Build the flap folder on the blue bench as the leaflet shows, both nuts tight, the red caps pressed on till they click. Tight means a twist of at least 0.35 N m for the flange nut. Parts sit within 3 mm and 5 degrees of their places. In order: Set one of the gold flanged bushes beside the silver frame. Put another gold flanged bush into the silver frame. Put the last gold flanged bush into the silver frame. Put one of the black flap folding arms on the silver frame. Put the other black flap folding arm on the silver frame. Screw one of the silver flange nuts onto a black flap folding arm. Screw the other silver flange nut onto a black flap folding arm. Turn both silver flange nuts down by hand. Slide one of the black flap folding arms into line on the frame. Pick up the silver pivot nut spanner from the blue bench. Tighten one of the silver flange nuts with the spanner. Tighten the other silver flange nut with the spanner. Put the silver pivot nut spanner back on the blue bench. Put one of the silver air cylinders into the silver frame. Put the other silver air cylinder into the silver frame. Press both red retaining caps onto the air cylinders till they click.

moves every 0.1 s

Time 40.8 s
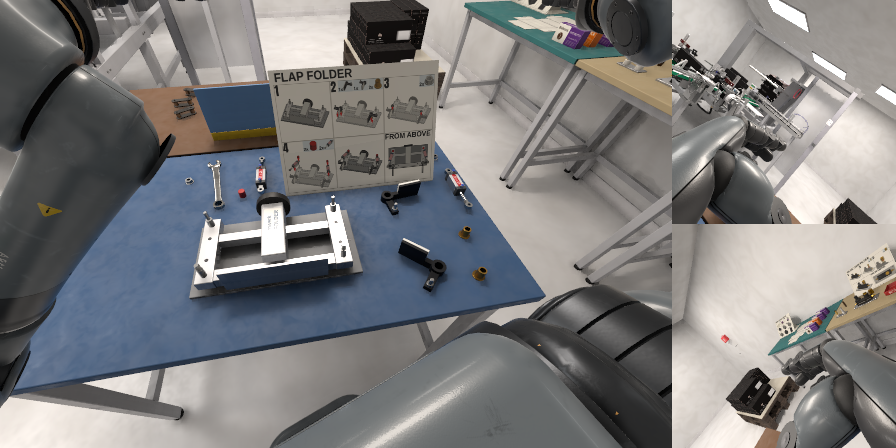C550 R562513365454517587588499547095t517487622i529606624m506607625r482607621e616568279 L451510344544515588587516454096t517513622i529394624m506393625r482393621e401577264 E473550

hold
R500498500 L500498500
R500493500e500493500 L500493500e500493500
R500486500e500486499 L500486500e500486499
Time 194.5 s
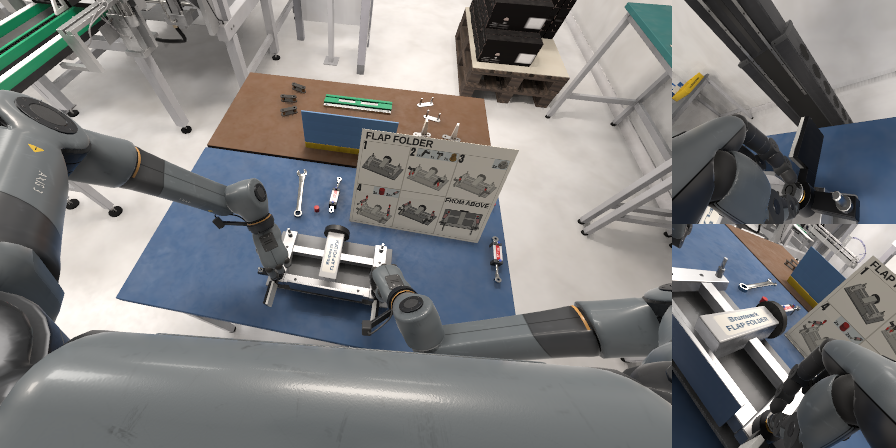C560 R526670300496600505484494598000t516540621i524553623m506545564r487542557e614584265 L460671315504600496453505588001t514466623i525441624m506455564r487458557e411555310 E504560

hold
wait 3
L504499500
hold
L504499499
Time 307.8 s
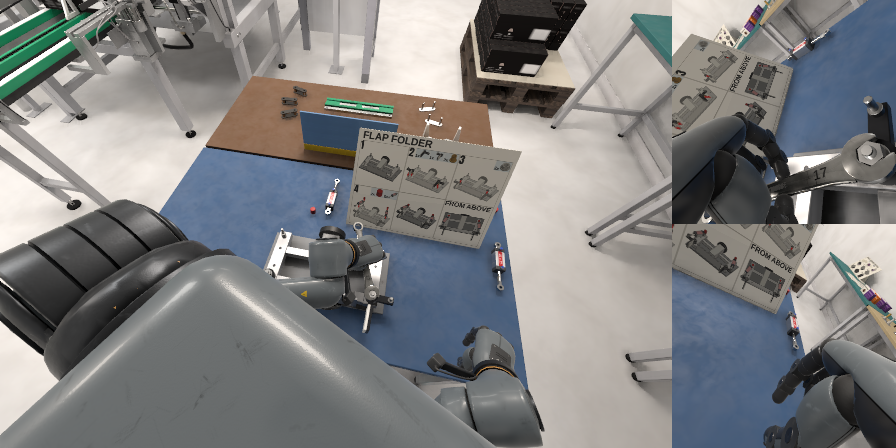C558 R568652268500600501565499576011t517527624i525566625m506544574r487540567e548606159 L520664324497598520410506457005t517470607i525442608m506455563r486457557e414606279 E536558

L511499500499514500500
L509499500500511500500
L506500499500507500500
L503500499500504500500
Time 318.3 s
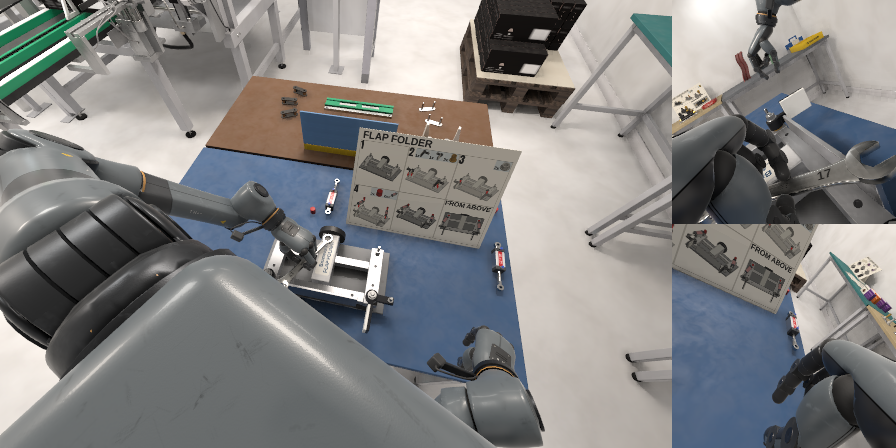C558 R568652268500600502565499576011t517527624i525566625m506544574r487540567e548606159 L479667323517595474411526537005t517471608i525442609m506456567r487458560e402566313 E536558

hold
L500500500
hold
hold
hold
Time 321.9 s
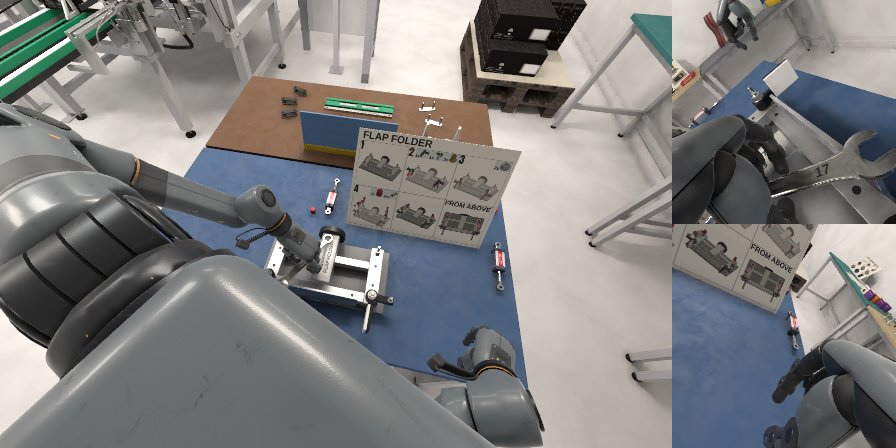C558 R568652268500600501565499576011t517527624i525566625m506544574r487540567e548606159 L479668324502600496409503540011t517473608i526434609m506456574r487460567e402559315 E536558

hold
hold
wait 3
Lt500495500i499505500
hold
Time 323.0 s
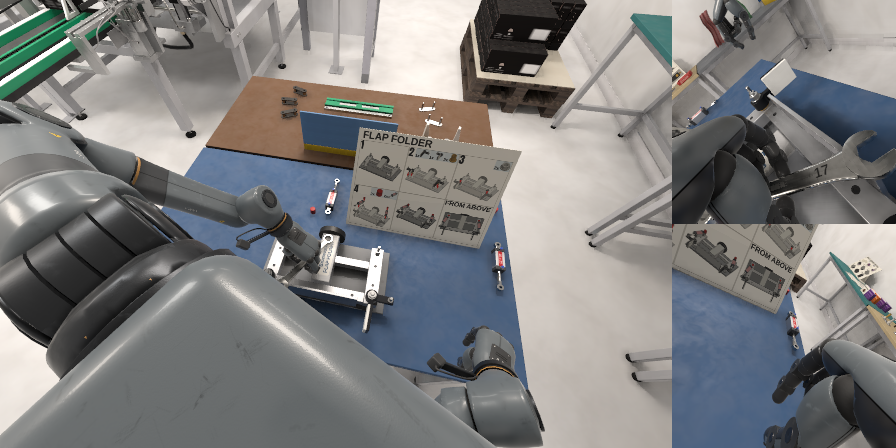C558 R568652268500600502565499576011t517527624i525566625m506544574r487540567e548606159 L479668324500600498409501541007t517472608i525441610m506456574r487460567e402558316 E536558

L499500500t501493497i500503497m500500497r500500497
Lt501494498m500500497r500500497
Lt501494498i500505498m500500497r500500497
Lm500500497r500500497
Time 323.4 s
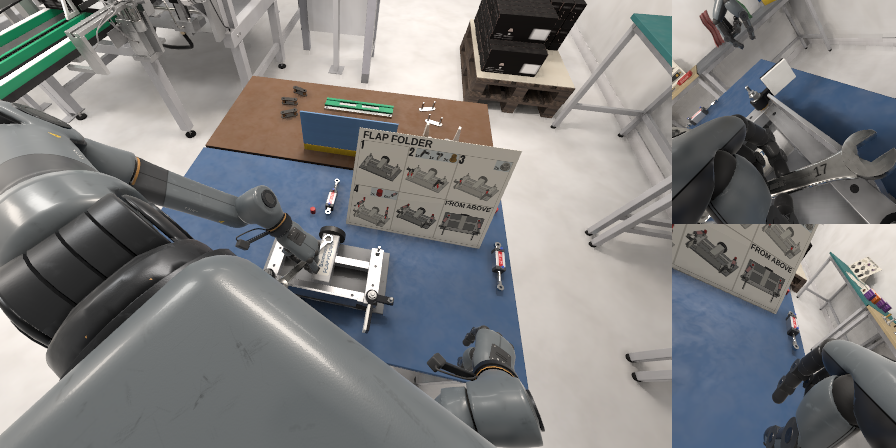C558 R568652268500600501565499576011t517527624i525566625m506544574r487540567e548606159 L479668324500600498409501541005t517470607i525441608m506456571r487460563e402558316 E536558

Lm500500497r500500497
Li500506498m500500497r500500497
hold
L500499500m500500497r500499497
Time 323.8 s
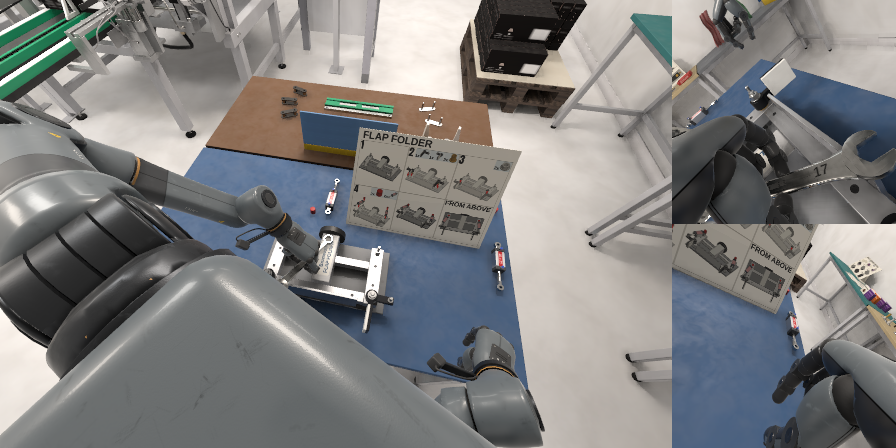C558 R568652268500600501565499576011t517527624i525566625m506544574r487540567e548606159 L479668324500600498409501541004t517470607i525441609m506456567r487459559e402558316 E536558

L500497499
L500496499
L501497500m500499498r500499499
L501498500
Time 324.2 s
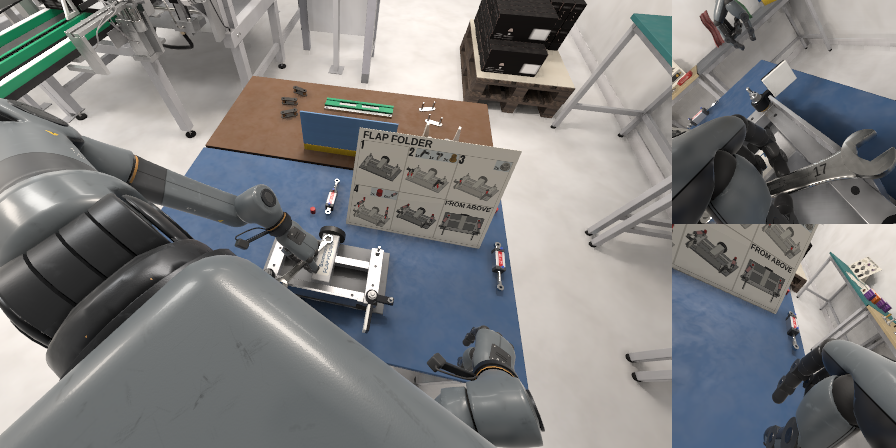C558 R568652268500600501565499576011t517527624i525566625m506544574r487540567e548606159 L479667324500600498409501541005t517470607i525441609m506456565r487458557e402557316 E536558

hold
hold
L500493500
L500487499
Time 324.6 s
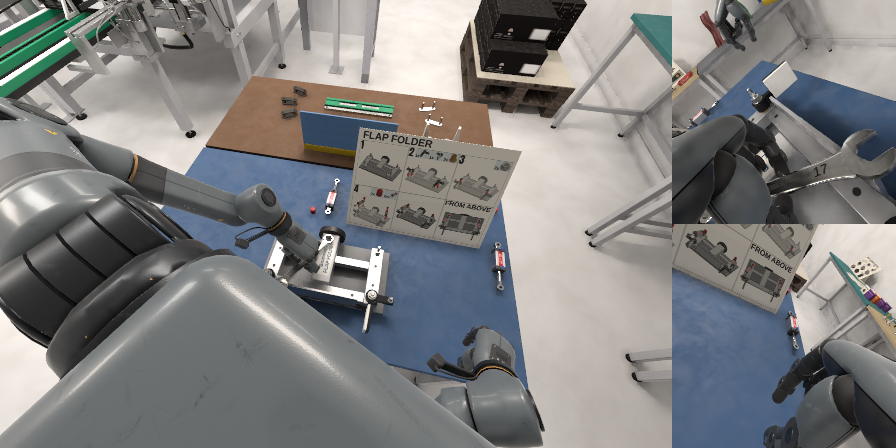C558 R568652268500600501565499576011t517527624i525566625m506544574r487540567e548606159 L479666324500600498409501541005t517470607i525441609m506455564r486458557e402556316 E536558

L500482500
L500478500
L500476503502503498500
L500478506504507497500
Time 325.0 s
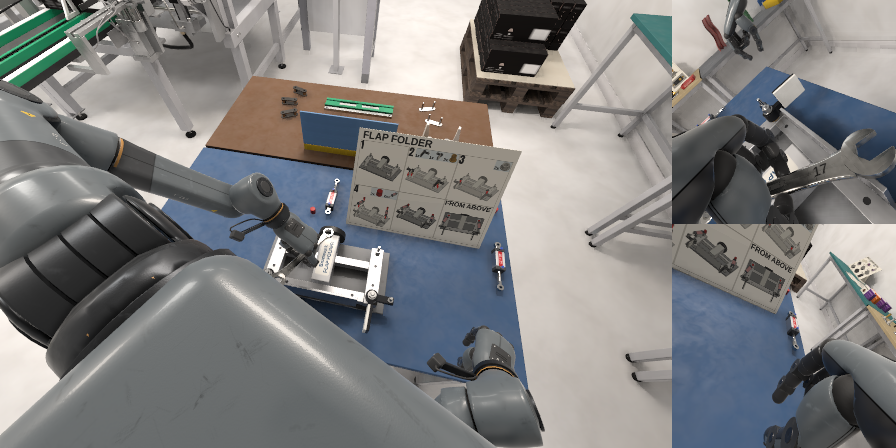C558 R568652268500600501565499576011t517527624i525566625m506544574r487540567e548606159 L479657324501600499410502543005t517470607i525441609m506455564r486458557e401548316 E536558

L500486509505511495500
L499494511505513494500
L499499512506513494500
L500502511506513494500
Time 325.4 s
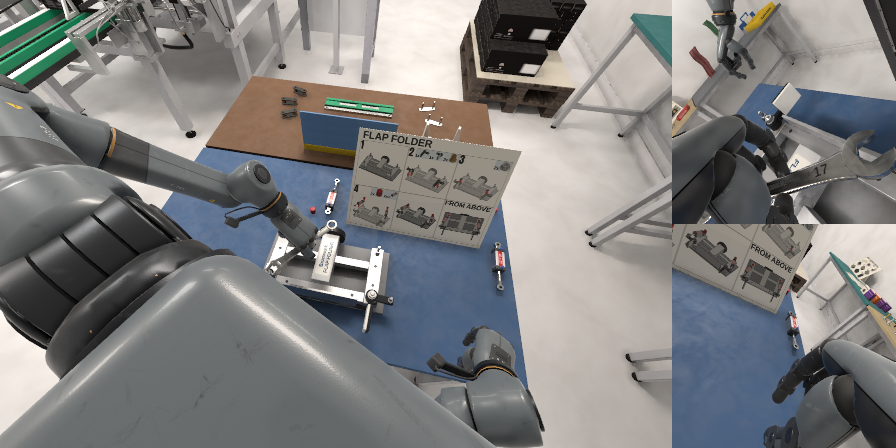C558 R568652268500600502565499576011t517527624i525566625m506544574r487540567e548606159 L479653329510599506419504559005t517470607i525441609m506455564r486458557e401546315 E536558

L500507509505511494500
L500510508505509495500
L500512505503506497500
L500512503
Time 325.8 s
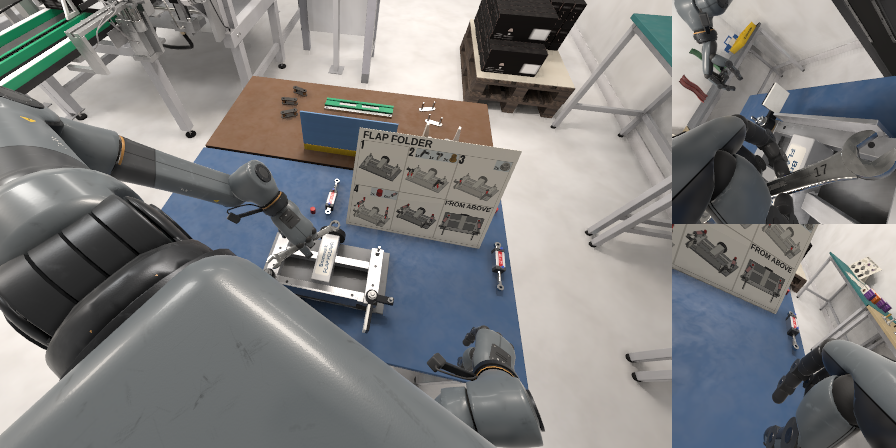C558 R568652268500600502565499576011t517527624i525566625m506544574r487540567e548606159 L479658333518598511428506570005t517470607i525441609m506455564r486458557e401552315 E536558

L500507501
L500502500
hold
hold
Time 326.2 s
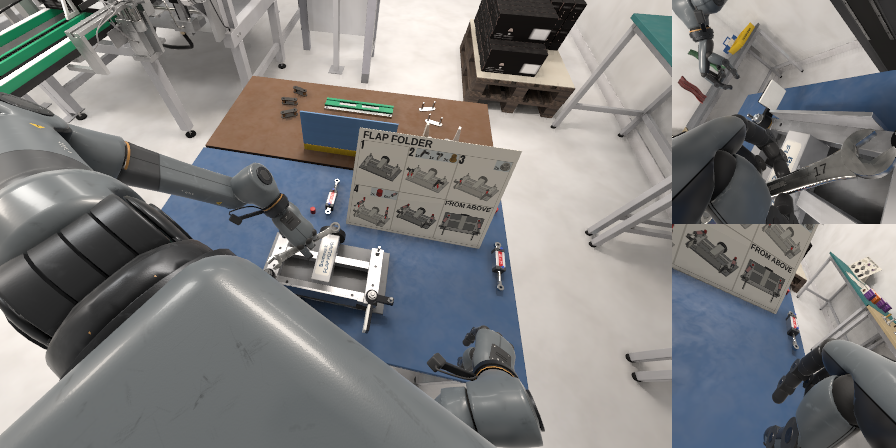C558 R568652268500600501565499576011t517527624i525566625m506544574r487540567e548606159 L479660333518598511429506570005t517470607i525441609m506455564r486458557e401554315 E536558

L500506498500501500500
L499513497
L496512496
L494507495500501501500
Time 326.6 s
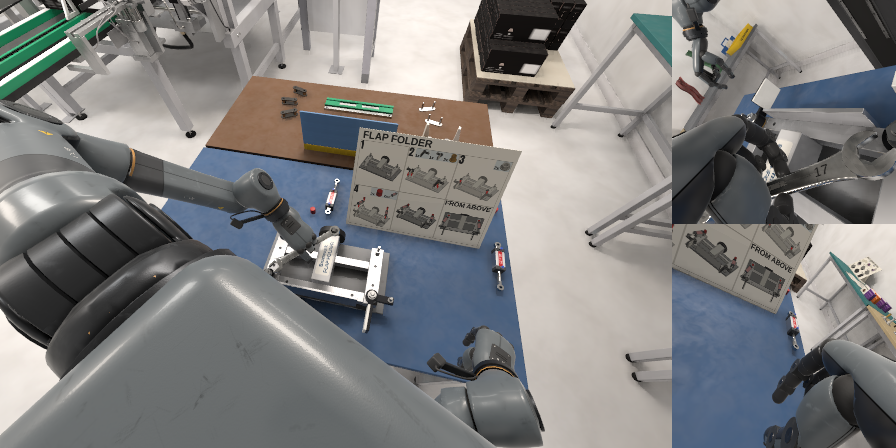C558 R568652268500600501565499576011t517527624i525566625m506544574r487540567e548606159 L478664332518598510429506570005t517470607i525441609m506455564r486458557e401557315 E536558

L493503493
L493501492
L493500493
L494499494
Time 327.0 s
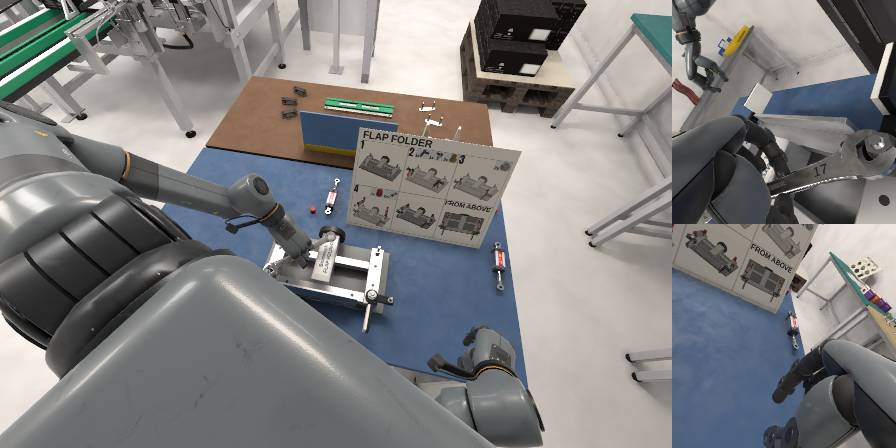C558 R568652268500600502565499576011t517527624i525566625m506544574r487540567e548606159 L475665329518598510430505571005t517470607i525441609m506455564r486458557e400556314 E536558

L496499497
hold
L500500499
hold
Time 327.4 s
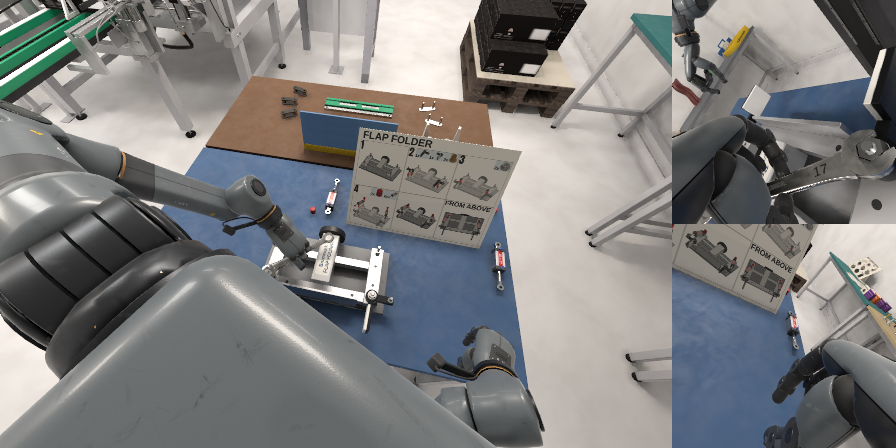C558 R568652268500600501565499576011t517527624i525566625m506544574r487540567e548606159 L474665328518598510430505571005t517470607i525441609m506455564r486458557e400555314 E536558

hold
hold
L501499498499502500500
L502500496499506500500
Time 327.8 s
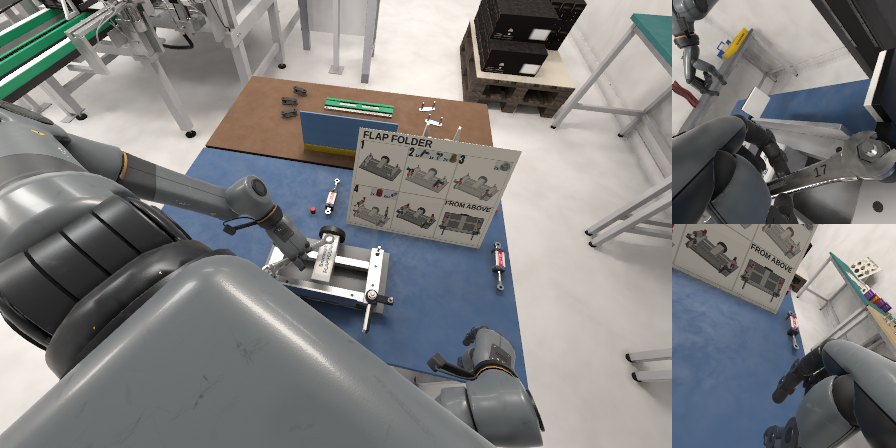C558 R568652268500600502565499576011t517527624i525566625m506544574r487540567e548606159 L475665327518598509432506573005t517470607i525441609m506455564r486458557e400555314 E536558

L503500493500509500500
L503499492500512500500
L503499490500514500500
L503499490500514500500
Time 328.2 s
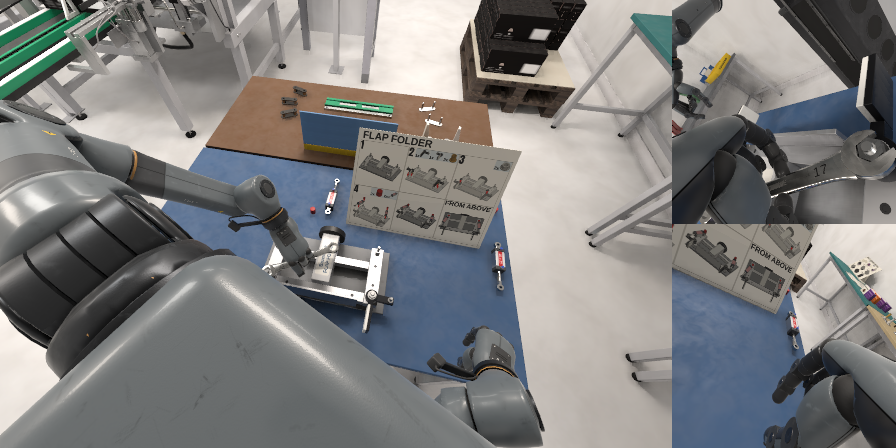C558 R568652268500600501565499576011t517527624i525566625m506544574r487540567e548606159 L476665324519598506446505584005t517470607i525441609m506455564r486458557e402557316 E536558

L503499489500514500500
L503500490500513500500t501495499i500506496r500499500
L502500490499513500500
L501499490499512500500
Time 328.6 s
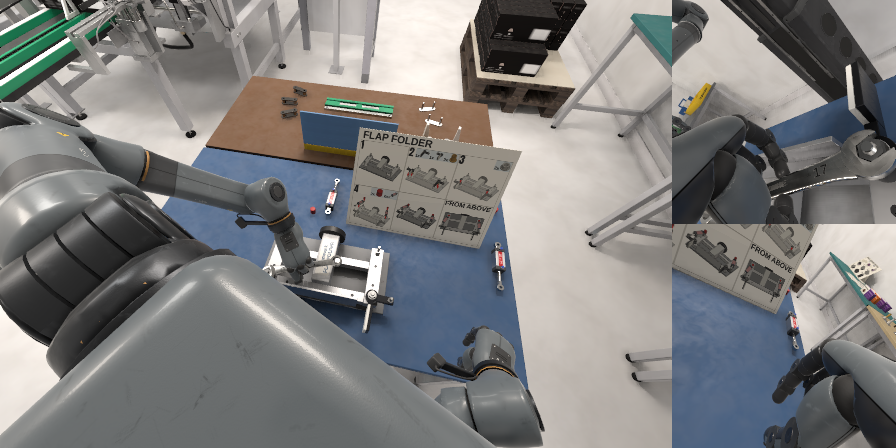C558 R568652268500600501565499576011t517527624i525566625m506544574r487540567e548606159 L477665320520598502462506592005t517470607i525442608m506455564r486457556e404560318 E536558

L501499492500510500500
L501499495500507500500
L501499497
hold
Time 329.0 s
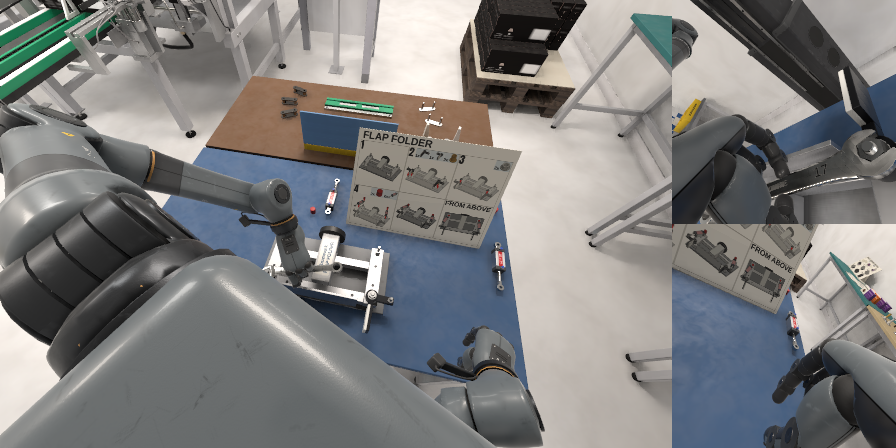C558 R568652268500600501565499576011t517527624i525566625m506544574r487540567e548606159 L477665317520598500472506596005t517470607i525442608m506455564r486457557e405561319 E536558

hold
hold
L500499497500503500500
L500499495500507500500
L500500493500509500500
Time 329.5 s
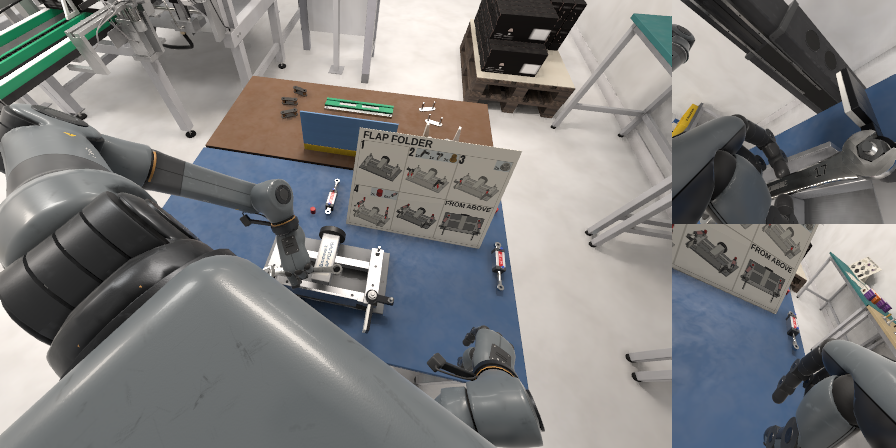C558 R568652268500600501565499576011t517527624i525566625m506544574r487540567e548606159 L477665316520598499477506597005t517470607i525442608m506455564r486457557e406561319 E536558

L500500492500510500500
L500499491500510500500
L499499491500510500500
L499499491500510500500
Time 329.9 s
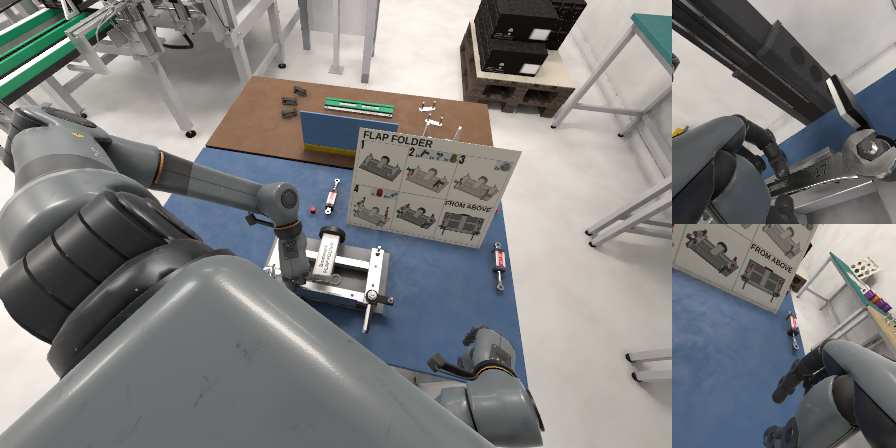C558 R568652268500600501565499576011t517527624i525566625m506544574r487540567e548606158 L477665313520598497489506599005t517470607i525442608m506455564r486457557e407563320 E536558

L499499491500511500500
L498499491499511501500
L498499491499510501500
L498499491500510500500
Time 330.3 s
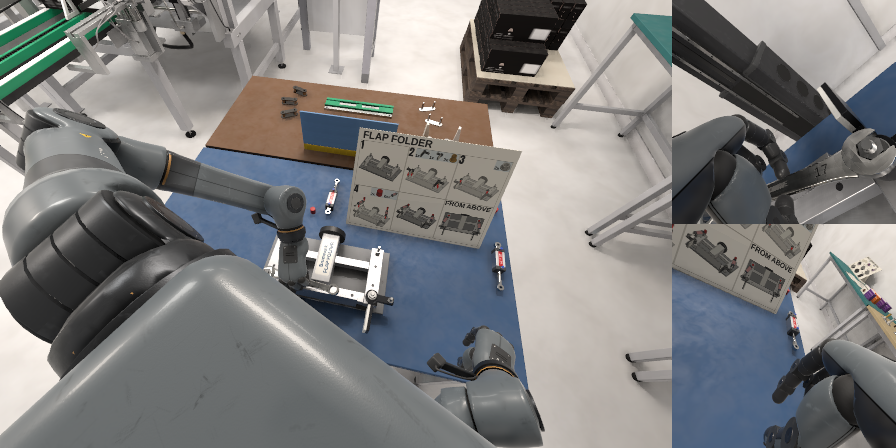C558 R568652268500600501565499576011t517527624i525566625m506544574r487540567e548606158 L476665310519598493507506600005t517471608i525442608m506455564r486457557e409564321 E536558

L497500491500510500500
L498500492500509500500
L498499493500507500500
hold
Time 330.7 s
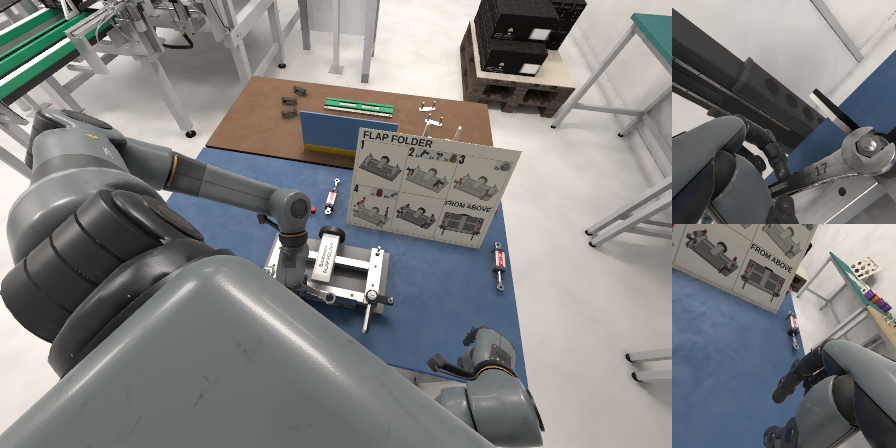C558 R568652268500600501565499576011t517527624i525566625m506544574r487540567e548606158 L475665307518598491520506598006t517471608i525442608m506455564r486457557e410565322 E536558

hold
Li500504498
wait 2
L500499498500499500500
L501499500500497500500
L501499501500495501500
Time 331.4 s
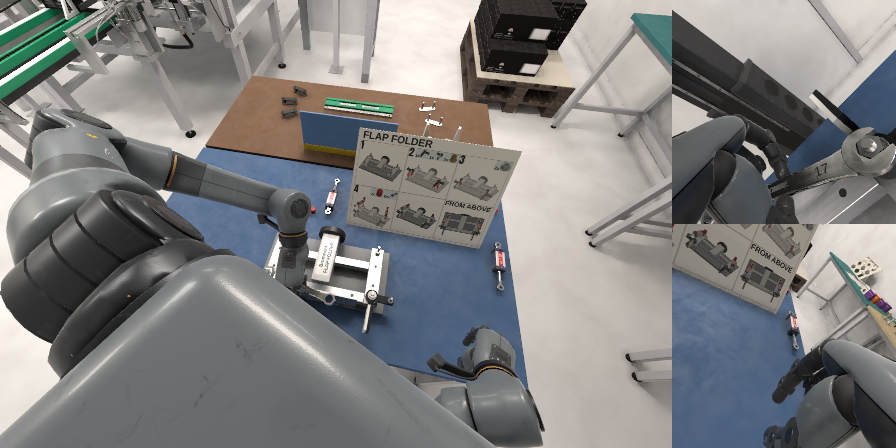C558 R568652268500600501565499576011t517527624i525566625m506544574r487540567e548606158 L475665307518598491519506598006t517471608i525442608m506455564r486457557e410565322 E536558

L502499502500494501500t501492497
L502500502500495500500
L502500502500496500500
hold
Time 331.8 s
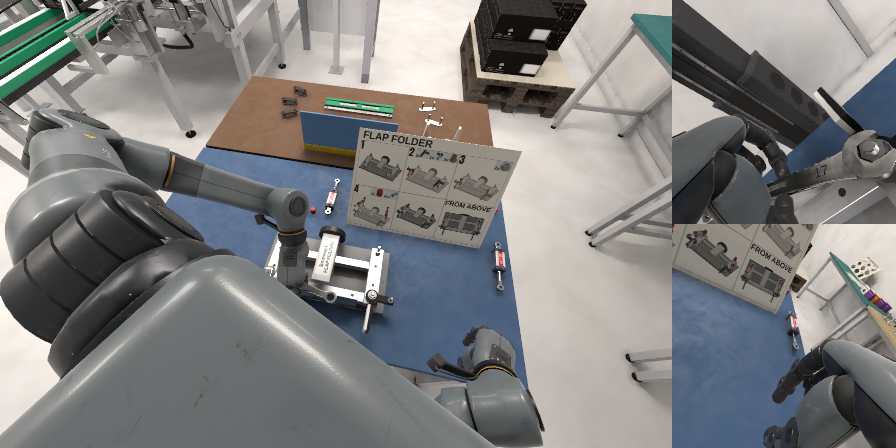C558 R568652268500600501565499576011t517527624i525566625m506544574r487540567e548606159 L476665308518598492513506599005t517470608i525442608m506455564r486457557e409565322 E536558

L500499501
hold
hold
L501500500500499500500
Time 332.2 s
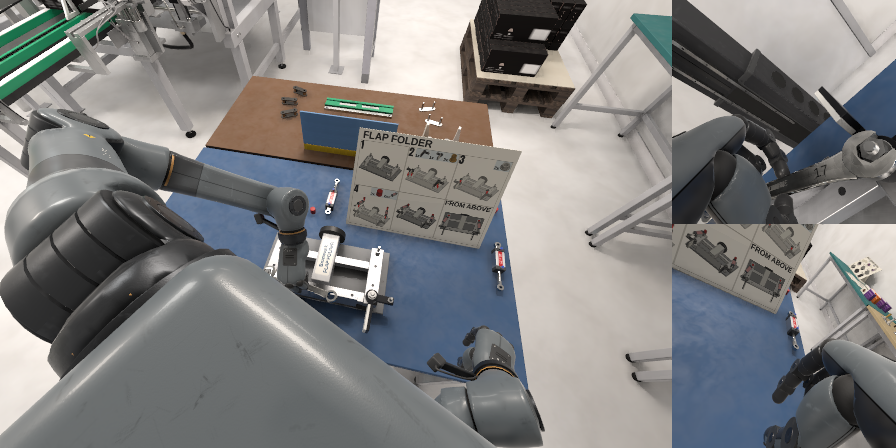C558 R568652268500600501565499576011t517527624i525566625m506544574r487540567e548606159 L476665309518598492511506599005t516470607i525441608m506455564r486457557e409564322 E536558

L503500500
L505499500
L508497499
L510496499
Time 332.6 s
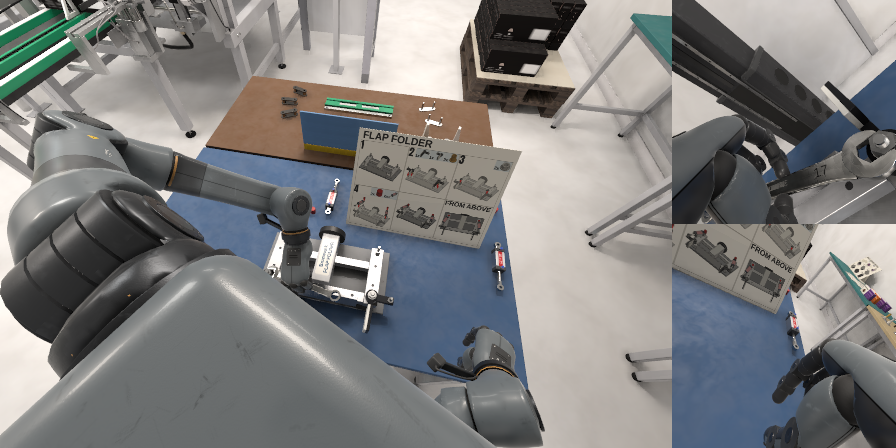C558 R568652268500600501565499576011t517527624i525566625m506544574r487540567e548606159 L479664308518598492510506599005t517470607i525441608m506455564r486457557e410565322 E536558

L511496498
hold
hold
L500500500
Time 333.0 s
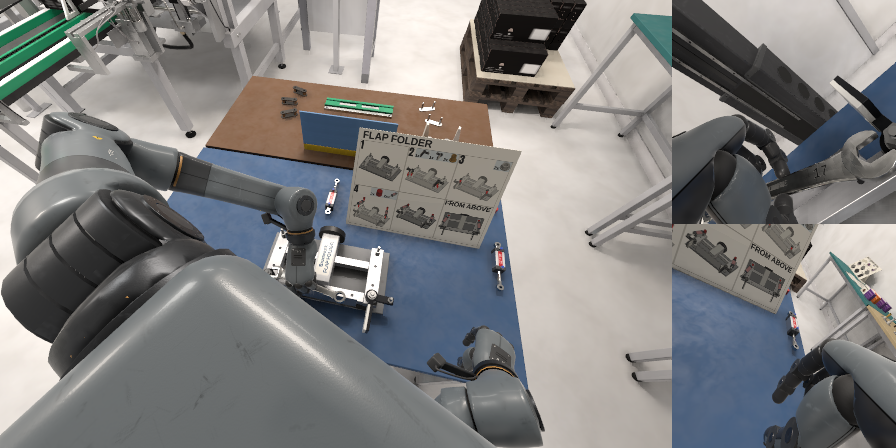C558 R568652268500600501565499576011t517527624i525566625m506544574r487540567e548606159 L481663308518598492510506599005t516470607i525441608m506455564r486457557e411566323 E536558

hold
L500498500
L500492500
L501486500
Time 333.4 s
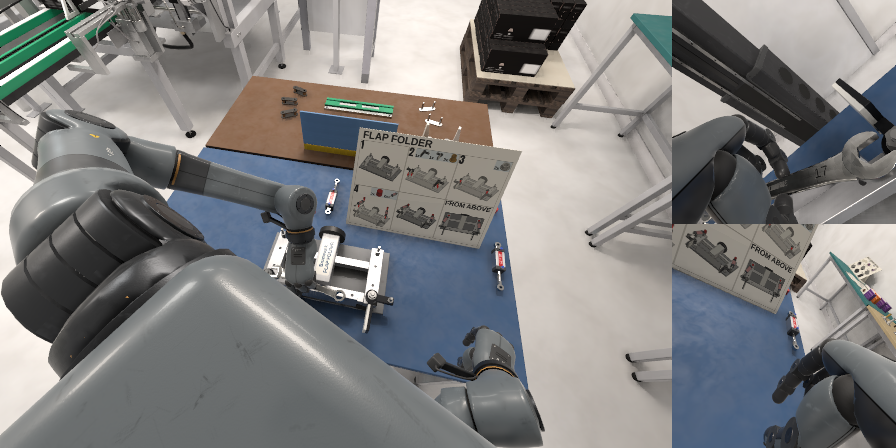C558 R568652268500600501565499576011t517527624i525566625m506544574r487540567e548606159 L481662308518598492510506599005t516470607i525441608m506455564r486457557e411566323 E536558

L503481501501502500500
L506479502501505500500
L511484504500510501500
L515491506500514502500
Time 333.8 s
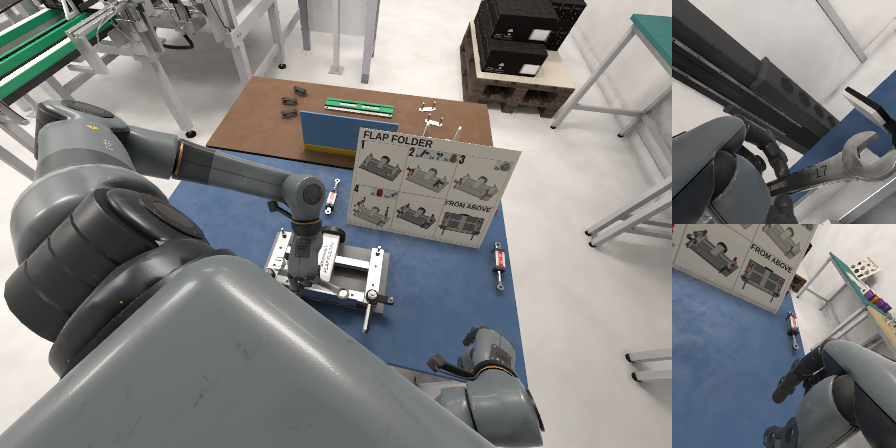C558 R568652268500600502565499576011t517527624i525566625m506544574r487540567e549606159 L484654309517598491521505598005t516470607i525441608m506455564r486457557e412563325 E536558

L518496506501515502500
L518498506501516502500
L517499505501516502500
L517499504501516502500
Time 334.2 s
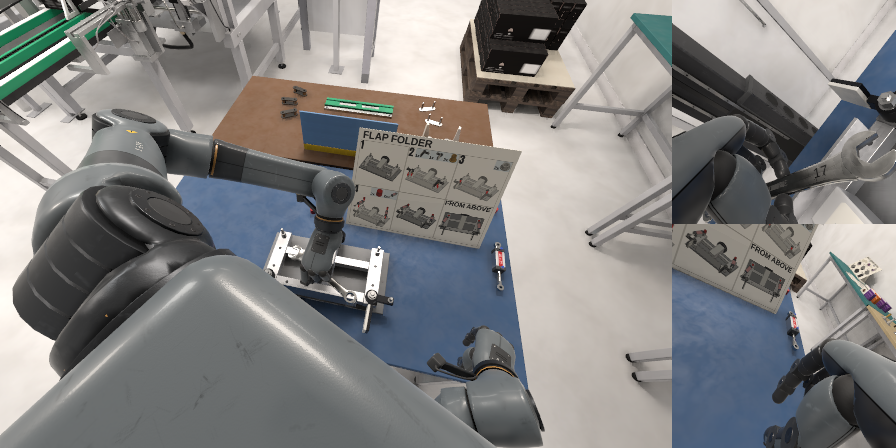C558 R568652268500600501565499576011t517527624i525566625m506544574r487540567e548606159 L492653312512599489543505590005t516470607i525441608m506455564r486457557e422570330 E536558

L517499505501516502500
L517500505501515502500
L518500505501515502500
L517500505501515502500
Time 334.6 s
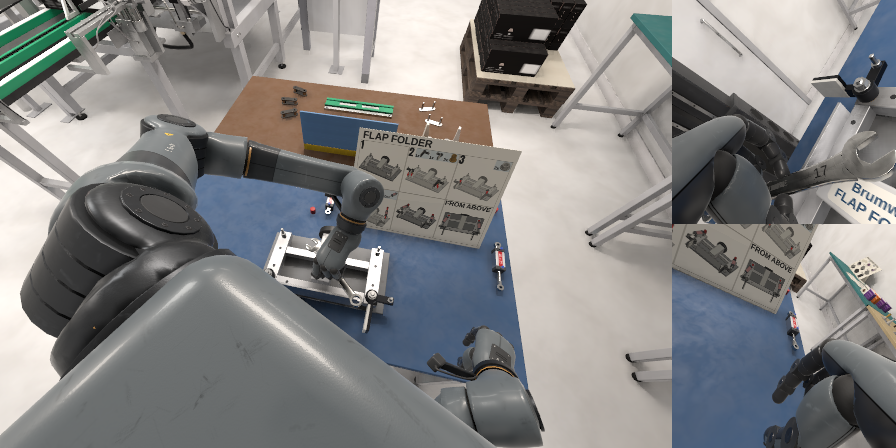C558 R568652268500600501565499576011t517527624i525566625m506544574r487540567e548606159 L499653314506599488563506577005t516470607i525441608m506455564r486457557e434575334 E536558

L517504505501515502500
L516509504501514502500
L513516503501512502500
L509522503501509501500
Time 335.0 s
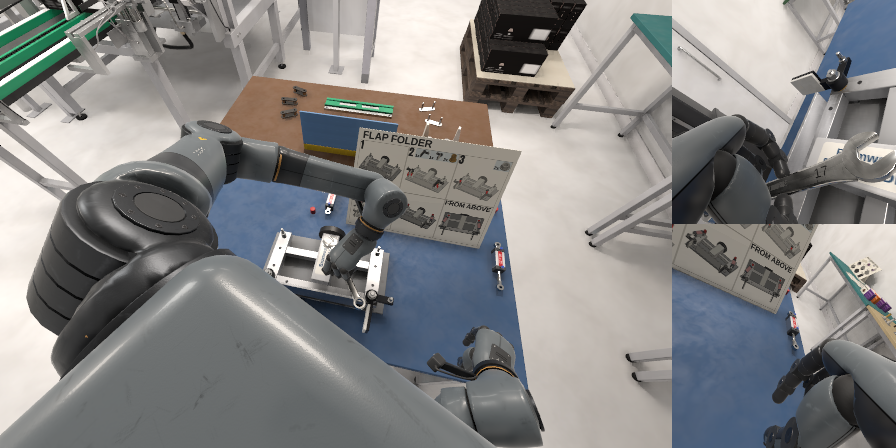C558 R568652268500600501565499576011t517527624i525566625m506544574r487540567e548606159 L505659316501599488577507564005t516470607i525441608m506455564r486457557e447580336 E536558

L504521502
L501515501
L499507499
hold
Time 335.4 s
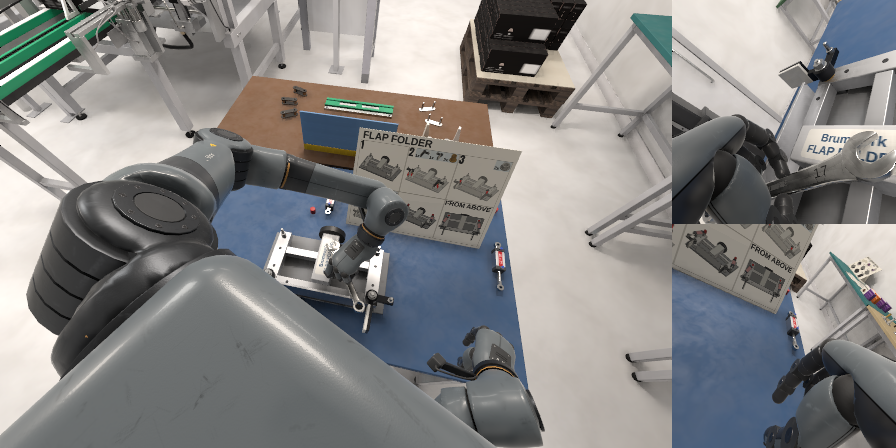C558 R568652268500600501565499576011t517527624i525566625m506544574r487540567e548606159 L506664316500599488578507562005t516470607i525441608m506455564r486457557e450583335 E536558

hold
hold
L500504500501501501500
L500508500502501502500
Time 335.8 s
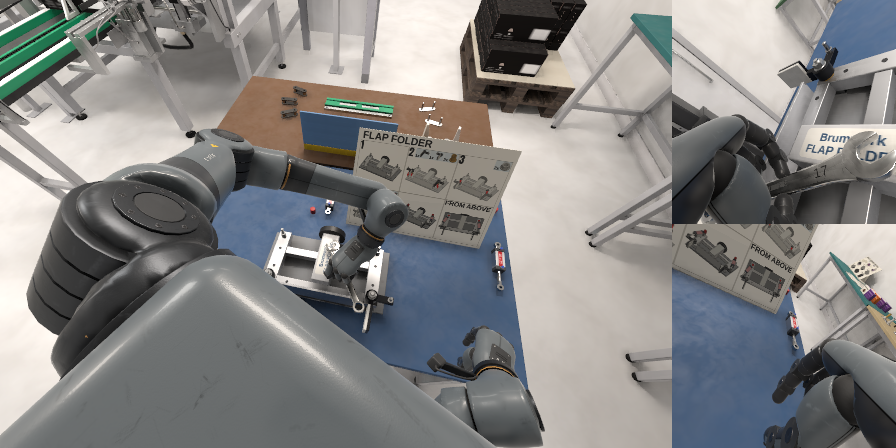C558 R568652268500600502565499576011t517527624i525566625m506544574r487540567e548606159 L505666316499599489578507562005t516470607i525441608m506455564r486457557e451583335 E536558

L500509499502501503500
L500507499502501502500
L500504500
hold
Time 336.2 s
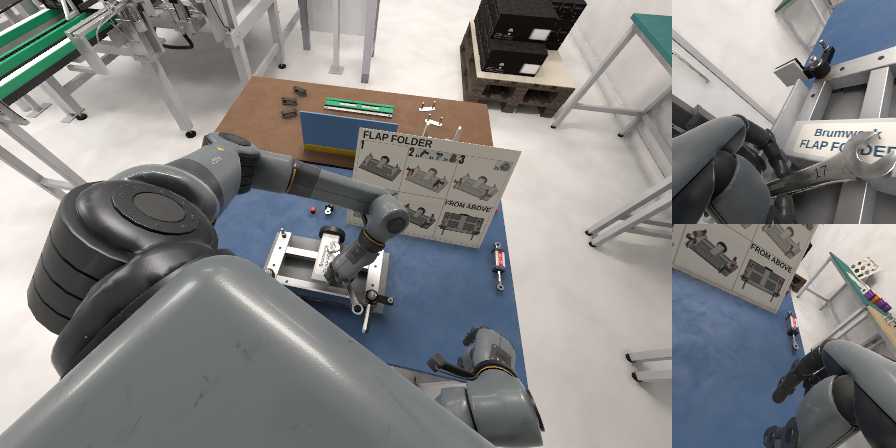C558 R568652268500600501565499576011t517527624i525566625m506544574r487540567e548606159 L505668316497600491579508561005t516470607i525441608m506455564r486457557e453584335 E536558

hold
L500500500t502495498i500504499
Lt501498499i500501499
Lt500501500i500499500
Lt500501500
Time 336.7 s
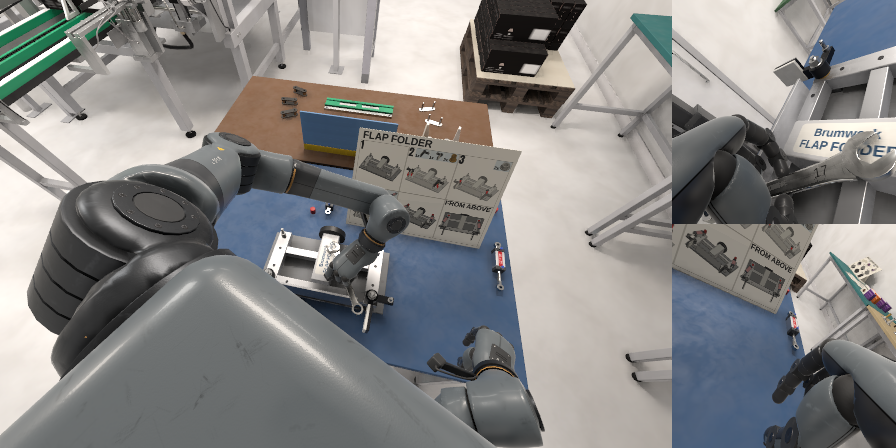C558 R568652268500600502565499576011t517527624i525566625m506544574r487540567e548606159 L505668316497600492579507561007t516471607i525440609m506455564r486457557e453584335 E536558

Lt500502500i500499500
Lt500503500i500498500
Lt500505500i500496499
Lt500503500
Lt501500500i500496500m500501505r500502504
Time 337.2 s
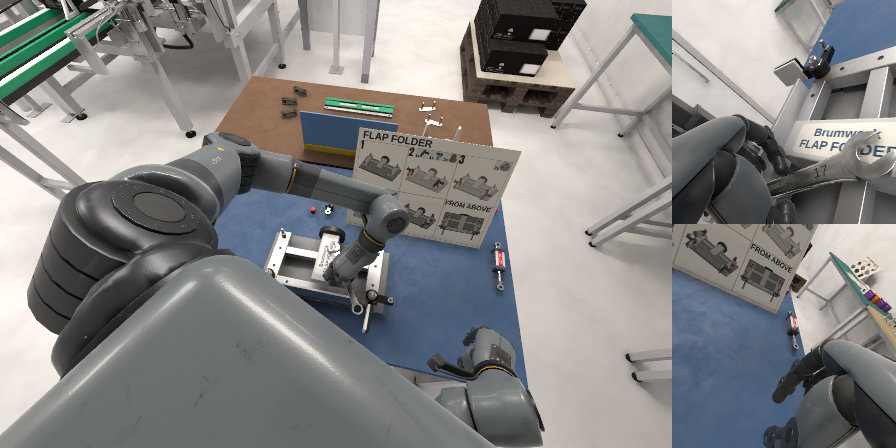C558 R568652268500600502565499576011t517527624i525566625m506544574r487540567e548606159 L505668316497600492579507561013t516475607i526436608m506455564r486457557e453584335 E536558

Lm500502507r500503506
Lm500501507r500502507
Lm500500506r500501505
Lm500499504r500500504
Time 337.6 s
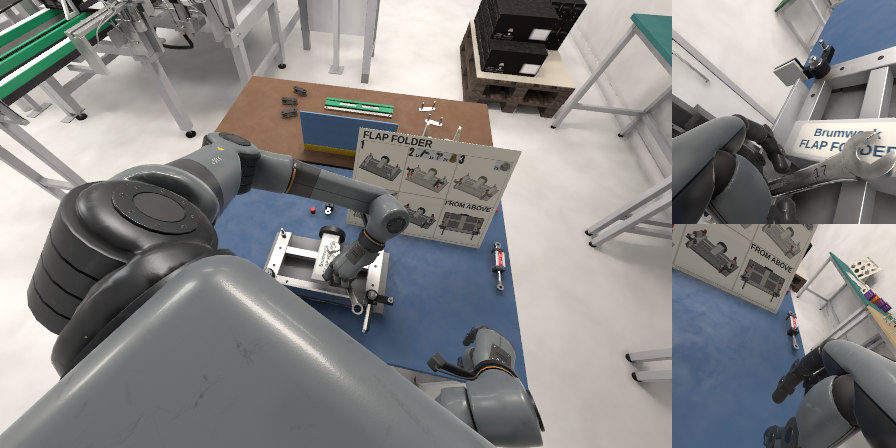C558 R568652268500600502565499576011t517527624i525566625m506544574r487540567e548606159 L505668316497600492579507561012t517474607i526434608m506457572r487460564e453584335 E536558

Lm500499503
hold
L500498500
L500491500500499501500
L500484500500496501500
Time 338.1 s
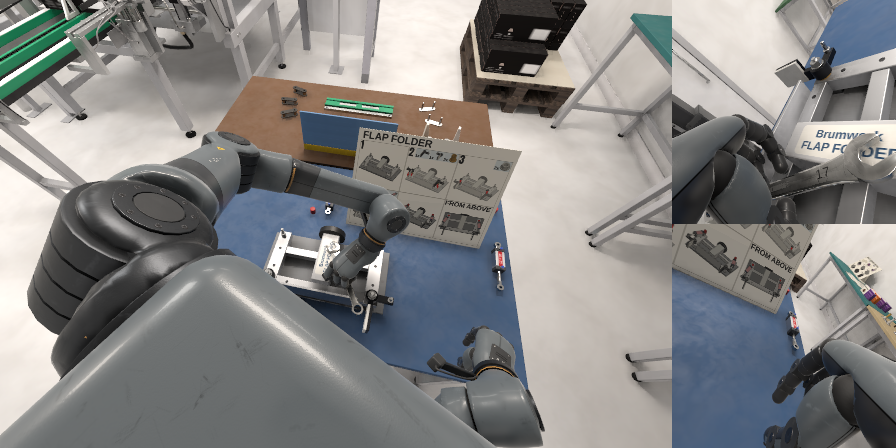C558 R568652268500600501565499576011t517527624i525566625m506544574r487540567e548606159 L505667316497600492578508562013t517474607i526434608m506456575r487460566e453584335 E536558

L500486501501485501500
L500492501501473502500
L499496501501467502500
L499498502502464502500
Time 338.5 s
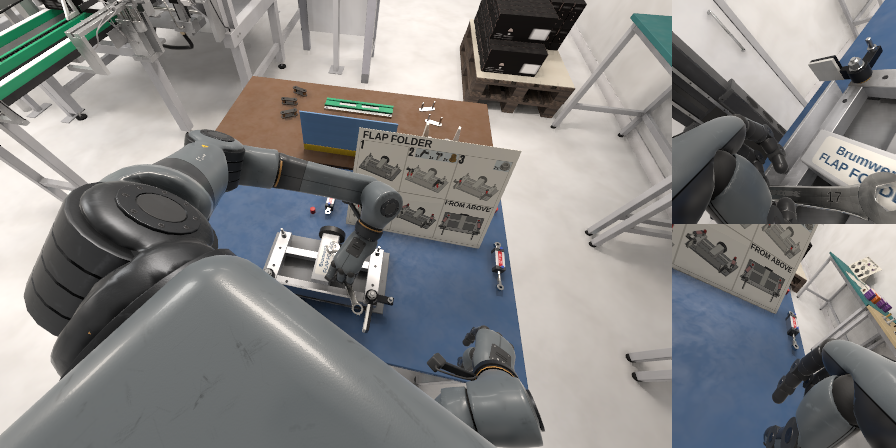C558 R568652268500600502565499576011t517527624i525566625m506544574r487540567e548606159 L505663316497600492553508585013t517474607i526434608m506456575r487460566e446583334 E536558

L500498502502463502500
L500499502501463502500
L500499501501464502500
L500499501501464502500
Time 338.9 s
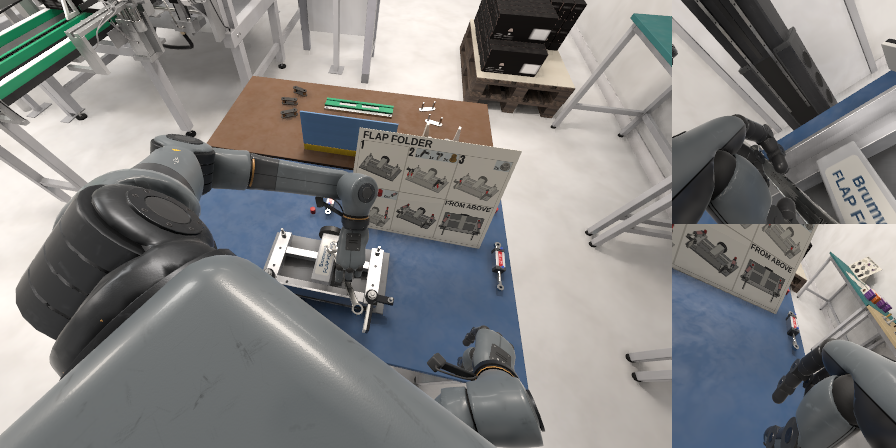C558 R568652268500600502565499576011t517527624i525566625m506544574r487540567e548606159 L505662317498600493500507600013t517474607i526434608m506456575r487460566e434582331 E536558

L500500501501463501500
L499500501501463501500
L499500500501464501500
L499500500501463501500
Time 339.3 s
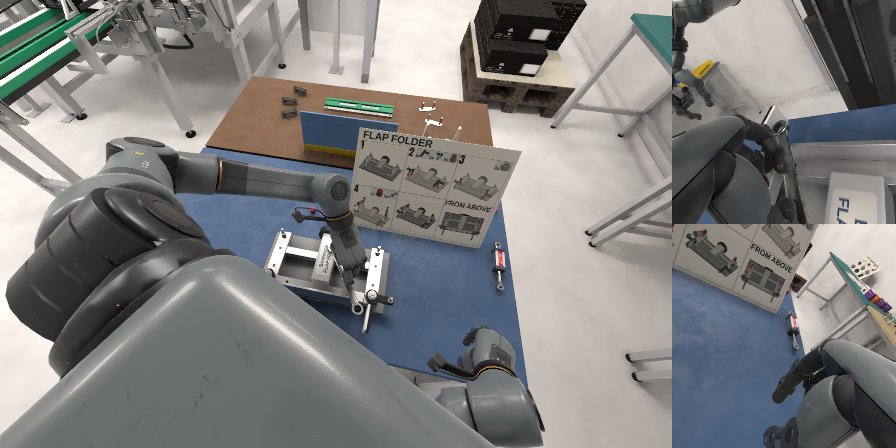C558 R568652268500600501565499576011t517527624i525566625m506544574r487540567e548606159 L505662318499600494447504585013t517474607i526434608m506456575r487460566e421579325 E536558

L500500500501463501500
L500500501501463502500
L500500501501464501500
L499501500501465501500
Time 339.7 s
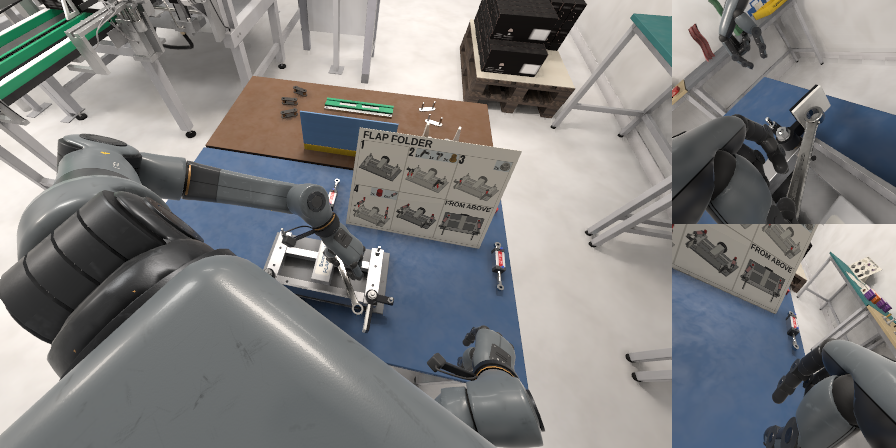C558 R568652268500600502565499576011t517527624i525566625m506544574r487540567e548606159 L505662318499600494413502550013t517474607i526434608m506456575r487460566e411573320 E536558

L499501500501468501500
L499500500501471501500
L500499499501474501500e495491498
L501500499500480500500
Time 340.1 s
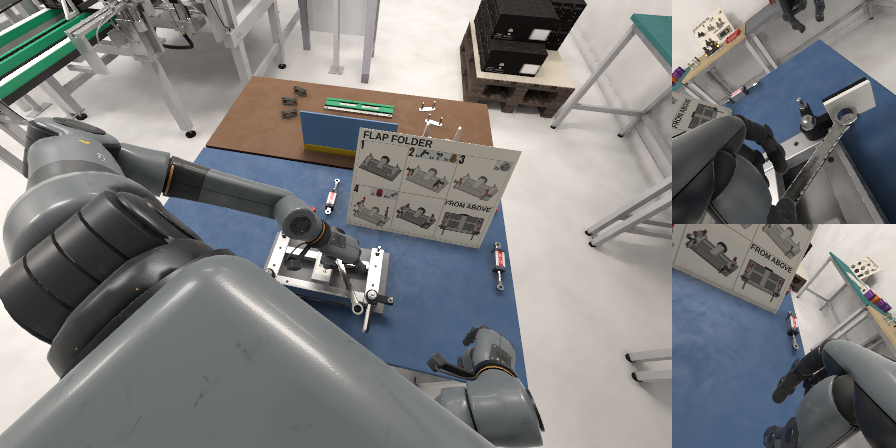C558 R568652268500600501565499576011t517527624i525566625m506544574r487540567e548606159 L505662318500600496400500501013t517474607i526434608m506456575r487460566e408567320 E536558

L501500499499484500500e493508489
L503499498500487500500e487524473
L502499499500487500500e482541451
L499500501500485501500e484548437
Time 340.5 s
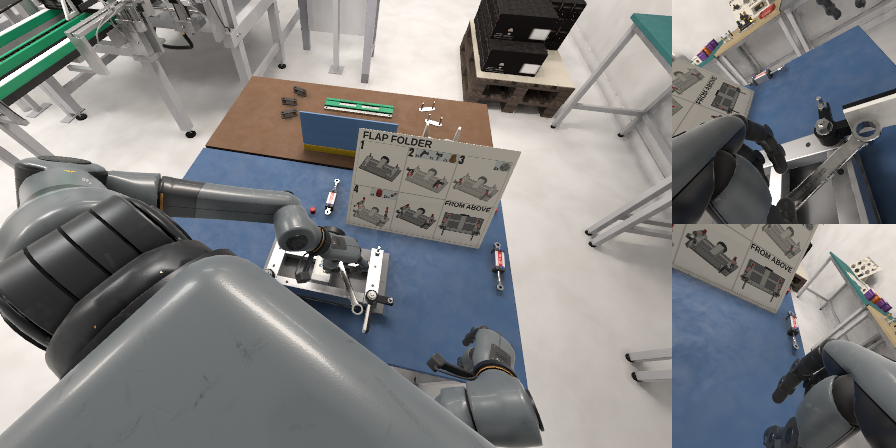C558 R568652268500600501565499576011t517527624i525566625m506544574r487540567e548606158 L506662317502600495402501479013t517474607i526434608m506456575r487460566e402577307 E536558

L498501501501481501500e494554422
L498500501501477502500e507557407
L498500502500478502500e519546412
L499500501500482502500e524531433
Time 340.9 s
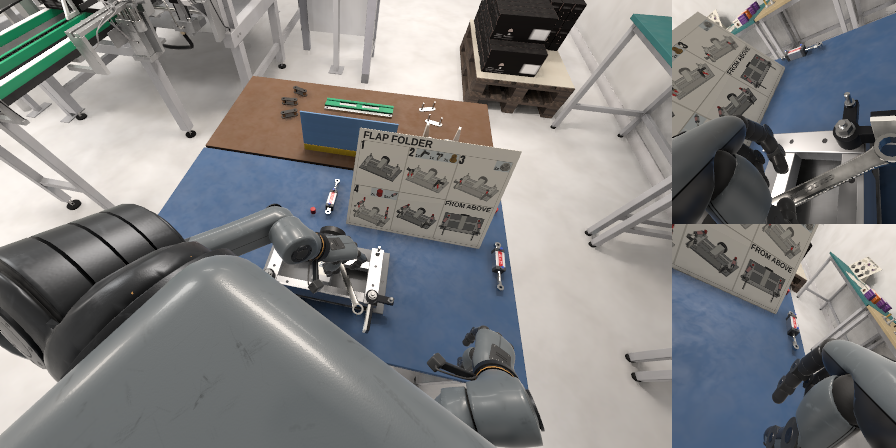C558 R568652268500600501565499576011t517527624i525566625m506544574r487540567e549606159 L505662318502600496411500454013t517474607i526434608m506456575r487460566e404598273 E536558

L500501500501489501500e519517458
hold
L501500500500499500500
hold
